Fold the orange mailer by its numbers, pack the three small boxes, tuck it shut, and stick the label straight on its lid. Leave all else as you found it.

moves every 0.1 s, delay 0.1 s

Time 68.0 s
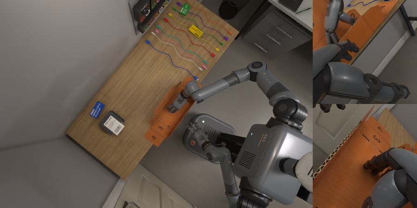C585 R533809278491599505438498421096t516488622i529606624m506606623r482609620e634742318 L566802230496600507553508416096t538517618i532369605m506370609r479367604e610757122

Lt488514490
hold
L498500500501500500500t498499501i500503502m500502502r500503502
L492499496504498495500t499490508i499508507m500508507r501508507
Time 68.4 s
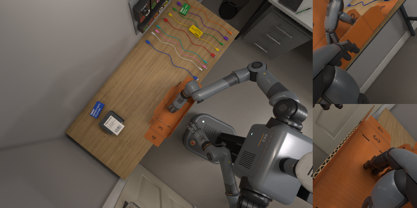C585 R533809278491599505438498421096t516488622i529606624m506606623r482609620e634742318 L566802230496600507553508416096t518536608i532370606m506369607r480369604e610757122

L485497492508495490500t499483511i499512510m500511510r501512510
L480496490509493487500i499511509m500512509r501512509
L480495489510493487500t500491504i499513508m500512508r501513508
L480495490510493487500i499513508m500512508r501512507
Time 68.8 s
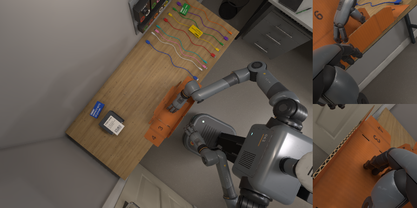C585 R533809278491599505438498421096t516488622i529606624m506606623r482609620e634742318 L560801227510598519561509421096t517520618i530382617m506382618r481383615e606754116

L480496490510493487500i499512506m500512505r501511505
L480496490510493487500t500512493i499512504m500513503r501511503
L481496489510493487500i499511502m500512501r501510501
L481496489510493487500i499509501m500512500r501512500
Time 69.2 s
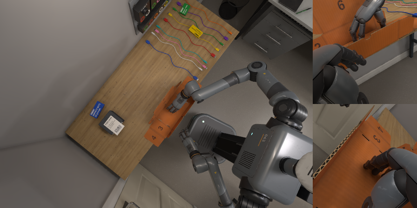C585 R533809278491599505438498421096t516488622i529606624m506606623r482609620e634742318 L553798223525590535570508429096t517525616i529398624m506398624r482398621e600749110

L481497489510493487500i499511500m500512500r501511500
L480498490510494486500i499512500m500512500r501512500
L480499491510494486500i499512500m500512500r501512500
L479502492511495487500i500502500m500503500r501506500
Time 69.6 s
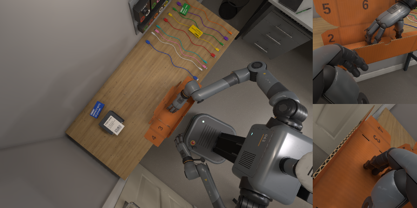C585 R533809278491599505438498421096t516488622i529606624m506607623r482609620e634742318 L546797219537579549577504436096t517530613i527411625m506411625r484411621e595745105

L479507493512496488500t500494504i500501500r500504500e460476489
L475511495512498489500t500499502i500502500m500502500e457481496
L473514498510499491500t500494503i500505500m500505500r500504500e475502508
L474509506507499494500t500490504i500505500e488516515
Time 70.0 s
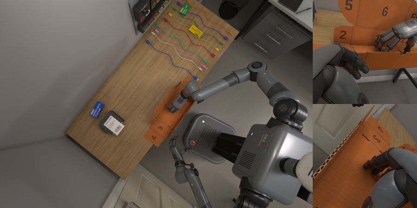C585 R533809278491599505438498421096t516487622i529606624m506606623r482609620e634742318 L535800216547560565581500441094t517527615i527417625m506417625r484418621e577738103

L477503514504500497500i500504500m500504500r500503500e488515516
L478500517501500499500t500494503e484511515
L479501517500500499500t500499501
L483501518502500498500i500501500
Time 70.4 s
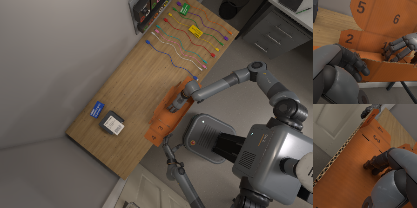C585 R533809278491599505438498421096t516487622i529606624m506606623r482609620e634742318 L526801222549554568581500441079t517517619i526421625m506423625r485422621e572744110

L487501519504500497500
L493501520506500496500t500498501
L499502523508500494500t500493503
L505501523509500493500t500488504
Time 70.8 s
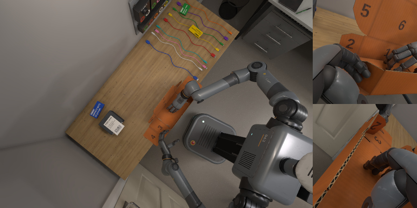C585 R532809278491599505438498421096t516486621i529605624m506607623r482609620e634742318 L521801229552546572581500441075t517517620i526427624m506422625r485422621e570751118

L509501522509500494500t500486503
L512502519506500496500
L512501516t500491500
L512501513t500489500
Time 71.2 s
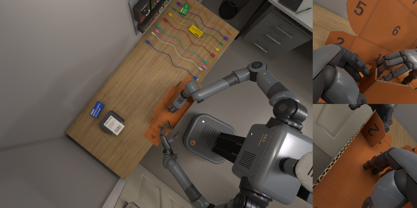C585 R533809278491599504438498421096t516486621i529605624m506608623r482609620e634742318 L525801238555534576581500442063t517502624i526422625m506422625r485422621e572756124

L510501512t499489500
L507501508t499488500
Lt500498500i500503500m500501500r500504500
Lt500499500i500504500m500502500r501506500
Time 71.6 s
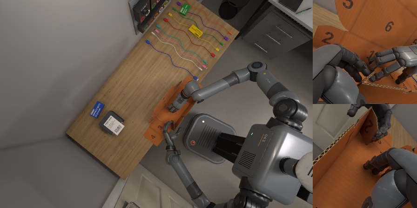C585 R533809278491599504438498421096t516486621i529605624m506608623r482609620e634742318 L528801242555534576581501442050t516488624i526422625m506422625r485422621e573756124

Lt501496500i499507500m500506500r501506500
Lr501507500
Lt500496500i500496500m500497500r500499500
L499501500r499493500
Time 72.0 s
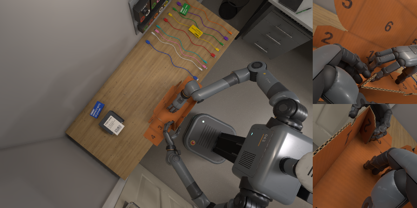C585 R533809278491599504438498421096t516486621i529605624m506608623r482609620e634742318 L528801242555534576581501442041t517485624i526428625m506427625r485429621e573756124

Lr499491499
L499501501500500499500
L499501501r500498500
Lr500501500
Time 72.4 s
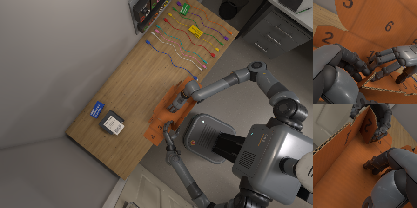C585 R533809278491599505438498421096t516486621i529605624m506608623r482609620e634742318 L528801242555534576581500442046t517485624i526422625m506422625r485421621e573756124

hold
Lt500494500i500505500m500504500r500504500
Lt500489500i499510500m500510500r501509500
Lt500488500i499512500m500499500r501512500
Lt500489500i499513500m500497500r501511500
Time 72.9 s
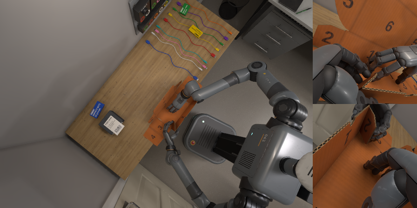C585 R533809278491599504438498421096t516486621i529605624m506608623r482609620e634742318 L528801242555534576581500442031t517476624i526430625m506427625r485430621e573756124

Lt500499499i500500499m500502499r500504500
Lt501496498i500500499m500506499
Lt501496498i500499499m500506499r500501500
L500501501t501492498i500505499m500506500
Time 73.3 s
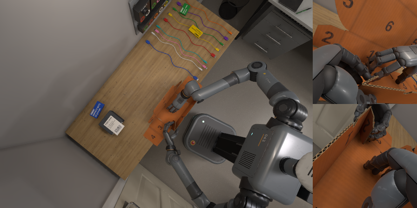C585 R533809278491599505438498421096t516486621i529605624m506608623r482609620e634742318 L528801242555534576581500442024t517472623i525433624m506429624r486433621e573756124

Lt500492498
L500500501t500492498i500505499r500502499
Lt500492498i500505499m500503499
Lt501492498i500505499m500503499
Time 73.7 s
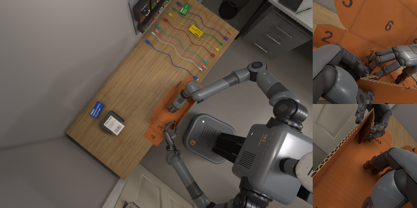C585 R533809278491599505438498421096t516486621i529605624m506608623r482609620e634742318 L529801242555534576581500442014t517466622i525437624m506434624r486436620e573756124

Lt501492498i500505499m500503499
Lt501493498i500505499m500503500
Lt500494498
Lt500496499
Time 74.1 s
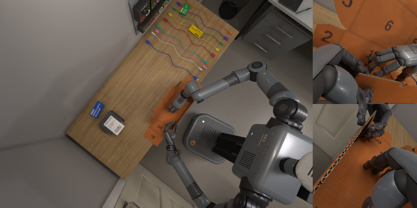C585 R533809278491599505438498421096t516486621i529605624m506608623r482609620e634742318 L529801242555534576581500442007t518462621i525441623m506438623r486436620e573756124

L497500500t500498500i500501500
L495500500500501500500t501500500i500499500m500499500
L491500496499501501500t500501500m500498500r500499500
L487500489497501502500i500498500m500497500r500498500
L482500482495501504500t500501499i500498500m500497500r500497500
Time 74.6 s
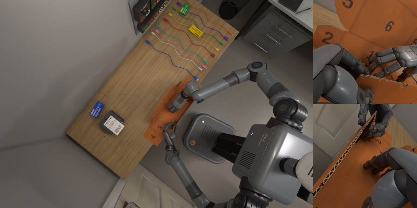C585 R533809278491599505438498421096t516486621i529605624m506608623r482609620e634742318 L527801242556535576581500441010t518465622i525439623m506437623r486436620e572756125

L478499478492500506500t500501499i500498500m500497500r500497500e486484486
R502508501500500496500 L472499479490499507500t500509500i501491500m500491500r499492500e481480486
R502508501499500494500 L465499487488497508500t499516502i501486501m500488501r499489501e476480492
R501509501497499493500 L459498496487493508500m500491501e475484498
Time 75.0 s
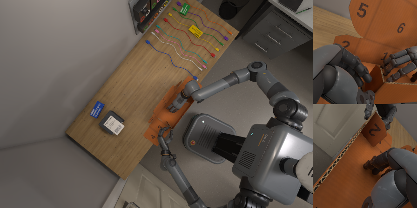C585 R533809278493600504438498421096t516486622i529605624m506608623r482609620e632741318 L516801232551550570581500441024t518471622i525432624m506429623r485429620e563748119

R501509501497499492500 L456498503487489507500t500509501i501493501m500495501e483494506
R502509502497500492500 L456498508489486506500t500504500e495510516
R502509501497500492500 L455498511490485506500t500502500
R502509501498500492500 L454499514491486505500
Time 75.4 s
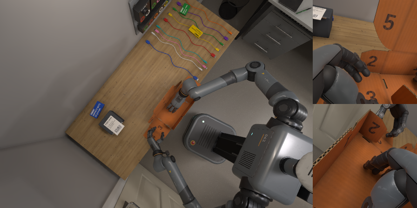C585 R532809279500600497438498421096t516486621i529605624m506609623r482609620e629741318 L497801233534566567590499455045t517483623i526422625m506422625r485422621e559750125

R502509501499500493500 L453499522494490504500
R502509500499499495500 L456501529497493502500
L460502533501495500500
L473503534506497498500
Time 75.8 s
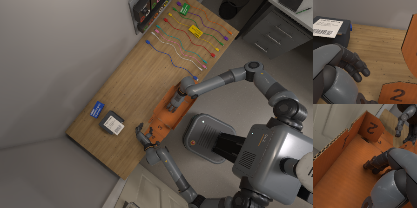C585 R532809279504600494438497421096t517486621i529605624m506609623r482609620e628741318 L479800241523573565594500467046t517484623i526422625m506422625r485422621e553753138

L492503533512499496500
L509504524513499495500
L519503508510499496500
L523502495506503498500
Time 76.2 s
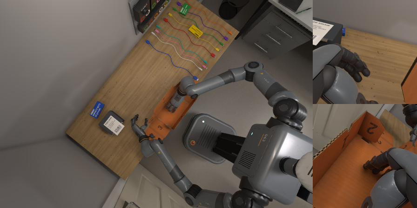C585 R532809279504600493438497421096t517486621i529605624m506609623r482609620e628741318 L475800255525560576595500470046t517484623i526422625m506422625r485422621e551755148

L523502489503509499500
L522502489502513499500t500501500
L522503492503514498500e488484484
L522503497506513496500e495493494
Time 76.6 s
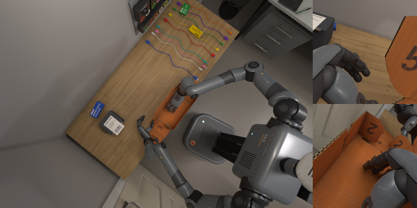C585 R532809279504600494438497421096t517486621i529605624m506609623r482609620e628741318 L485801251533556576591500459045t517483623i526422625m506422625r485422621e549752141

L520502503509511494500
L520502508511509492500t500504501
L517502513512508492500
L514502516511506493500
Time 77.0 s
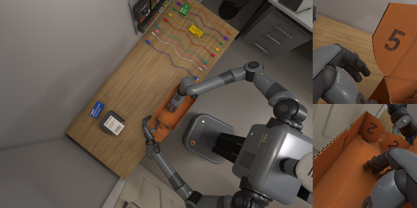C585 R532809279504600493438497421096t517486621i529605624m506609623r482609620e628741318 L495801252551541575583500444046t516484624i526422625m506422625r485422621e551754144

L511501517507503495500t500502500
L510501517503501497500
L509501516t501500500
L506501512
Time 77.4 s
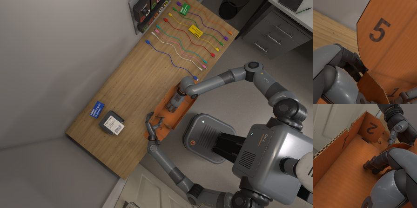C585 R532809279504600493438497421096t517486621i529605624m506609623r482609620e628741318 L501801259557531576580500440048t516487624i526422625m506422625r485422621e553757150

L502501506t501499500
Lt500498500
hold
hold
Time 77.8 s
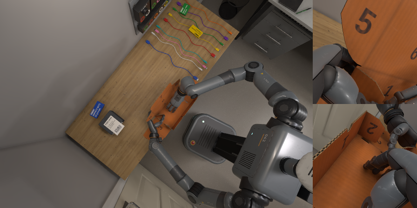C585 R532809279504600493438497421096t517486621i529605624m506609623r482609620e628741318 L502801261557531576580500440047t517486624i526422625m506422625r485422621e553757151

Lt500498499
hold
L498501501
Lt500499500
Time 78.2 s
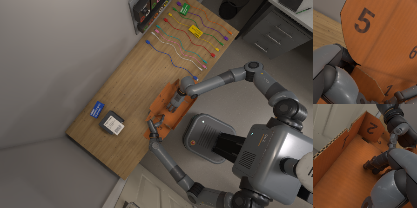C585 R532809279504600493438497421096t517486621i529605624m506609623r482609620e628741318 L502801261557531576580500440046t517485623i526422625m506422625r485422621e553757151

hold
hold
Lt499500500i500505500m500505500r500505500
L499502501i499511500m500511500r501511500
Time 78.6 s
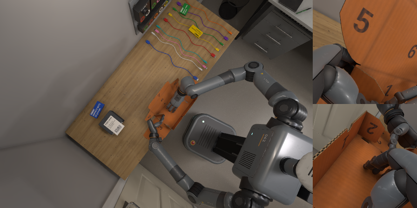C585 R532809279504600493438497421096t517486621i529605624m506609623r482609620e628741318 L502801262557531576580500440045t517485623i526423625m506423625r485423621e553757151

Li499512500m500512500r501512500
L499501501i499512500m500512500r501512500
Lt501494500i500501499m500498499r500503500
Lt502487499i500500499m500496499
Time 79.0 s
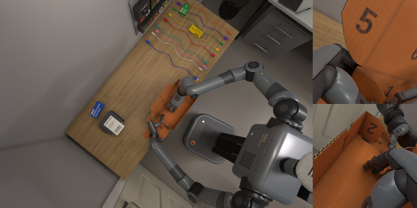C585 R532809279504600493438497421096t517486621i529605624m506609623r482609620e628741318 L502801262557531576580500440033t516485623i525435625m506436625r486437621e553757151

Lt502483498i500501498m500497499
Lt501488498i500505498
Lt500491498i499510497m500505499r500503500
Li499511498m500506499r500504500
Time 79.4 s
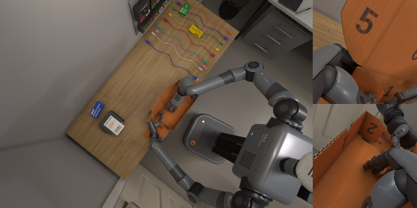C585 R532809279504600493438497421096t517486621i529605624m506609623r482609620e628741318 L502801262557531576580500440019t518470622i525436623m506433623r486436621e553757151

Lt499495499r500504500
L499501501t500495499m500504500r500504500
L500501501t500494499i500506499r500503500
L500501500i500506499m500503500r500503500
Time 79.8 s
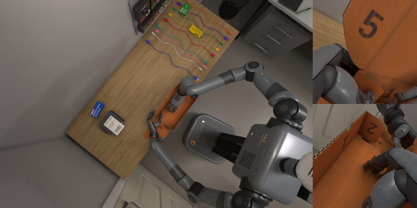C585 R532809279504600493438497421096t517486621i529605624m506609623r482609620e628741318 L502801262557531576580500440010t517466621i525441623m506439623r486441621e553757151

Lt500495499i499507498m500503500r500503500
Lt500495499i499508498m500503500r500503500
Lt500495499i499509498m500503500r500504499
Lt500495499r500504498
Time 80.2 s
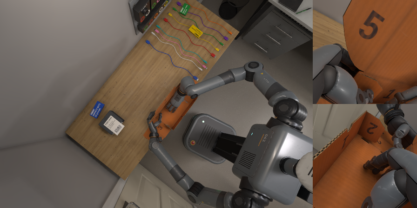C585 R532809279504600493438497421096t517486621i529605624m506609623r482609620e628741318 L502801262557531576580500440005t517464621i524443624m506442623r487443621e553757151

Re498505496 Lt500494499i499509497m500503499r500504498
R502509500e501513490 Lt500495499i500506498r500503499
R502509500502500497500e503520483 Lt500497500i500504499m500502500r500502499
Re503522479 Lt500499500i500503499m500501500r500501499
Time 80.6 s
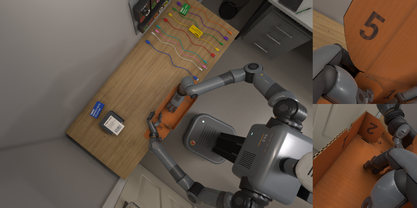C585 R532809279504600494439497421096t517485621i529605624m506609623r482609620e629745314 L502801262557531576580500440004t516464622i524444624m506443623r487444621e553757151

R502509501e502519481 Lt500501500i500502499
Re499511489 Lt500503501i500501500m500501500r500501500
Lt500504501m500500501r500501500
Li500501500
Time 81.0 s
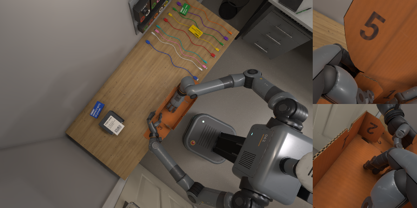C585 R532809278504600494439497421096t517486621i529605624m506609623r482609620e630750309 L502801262557531576580500440008t516468623i524443624m506443624r487443621e553757151

Lr500501500
Li500501500m500500499
Lt501501500
R502506501503500498500t500508502i500499500m500494502r501490501 Li500501500m500499500r500501500
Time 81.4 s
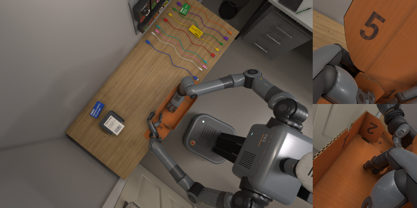C585 R532809278504600494439497421096t517486621i529605624m506609623r482609620e630750309 L502801262557531576580500440011t516470623i524442625m506442624r487443622e553757151

R502496502505500501500t500513503i500496501m500492502 L498501498t500499500m500500501r500501500
R502484503507500505500t500518504i500494502m500490502 L495501494499500501500t499500500i500499500r500499500
R501473503507501508500t500519504i500493502m500490501r500495500 L490500487497498503500t499501500m500499500r500498500
R505469503504504507500t500514502i500495501m500493500r500496500 L487498480494497504500t500502500i500498500m500498500r500497500e493490481
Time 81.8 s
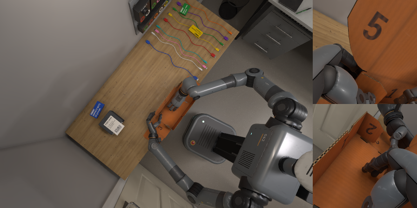C585 R532803280496600502438499421078t517503626i528596626m506599625r483598621e635749312 L500801259555533576581500441013t516471623i525441625m506441625r486442622e553756149

R510467503498507503500t500495498i500503498m500498500 L485498474491496506500t500502500i500498500m500497500r500497500
R513468502493510499500t500495497i500500498m500495500r501494500 L488497471489495508500t500506500i501491499m500491500r499491499
R515472502491511498500t500498497i500495498m500490500r501489500 L498496471488495510500t500511500i501486499m500487499r499490499
R516477502490511499500t500506499i499491499m500488500r501488500 L508493474489498511500t501515500i502483500m500483500r499487500
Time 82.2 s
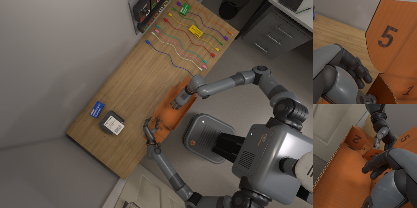C585 R537791281494600497430494429074t517503624i528595625m506593625r483593621e642747314 L495801248547548574584500446024t516475623i525435625m506435625r486436621e550751139

R515484500490510499500t500510500i499490500m500488500r501488500 L511490483493505510500t501517500i502483500m500482500r499485501
R509493500494506499500t500505500i499489500m500495500r500495500 L507493493497506506500t501518500i502483500m500482500r498480500
Rt500503500i500495500m500495500r500496500 Lt500518500i502483500m500483500r498483501
Rt500503500i500495500 Li501487500m500487500r499484499
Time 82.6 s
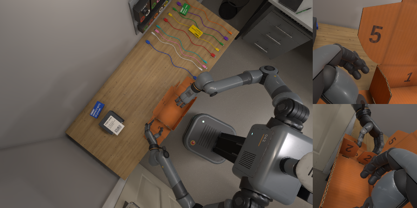C585 R542785281494599486422487439053t517512624i527581625m506581625r484580621e650747314 L498798242543560567582505443074t517500624i528410625m506409625r484412622e549745128

Rt500503500 Lt500505500
hold
Rt499500500 Lt500499500
R504499500498503500500t500503500i500498500m500499500 L502497499499504503500
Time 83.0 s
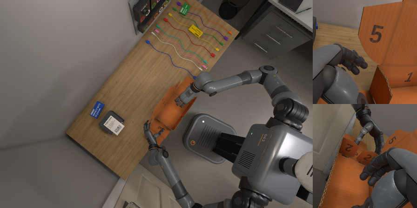C585 R542785281495599486422487439048t517514624i526578625m506579625r485579621e650747314 L498798242543560567582505442086t517505624i528403625m506402625r483403621e549745128

R507498501495506499500t500501500i500500499 L504493497499508506500
R510497500493507499500t500501500i500501500 L506490496499510507500
R512495499493508499500i500501500 L508489495498511508500
R514496499493509499500 L508487495498512509500
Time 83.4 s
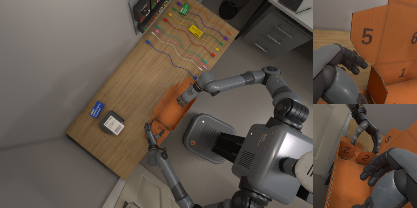C585 R546784280494597478416483449046t517515624i526578625m506578625r485579621e656747312 L500795240546566560572512432085t517504624i528403625m506402625r483403621e548743127

R515498499492510499500 L509487495498514510500
R516499499490511499500 L509487497498515510500
R516499498490511499500 L509487497497515510500
R516499498491511499500 L509488499497515511500
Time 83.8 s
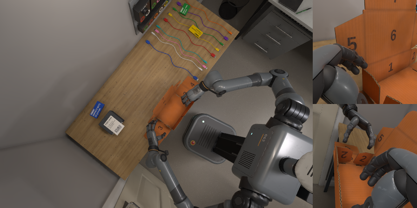C585 R552783279491594466408479466046t517515624i526578625m506578625r485579621e667748308 L504789238546575547553519417085t517504624i528403625m506402625r483403621e546740125

R516499498491511499500 L509490501498515511500
R517500498490511498500 L509492504498515510500
R517499498490511498500 L509493506497515510500
R516500498490511499500 L509494507497515511500
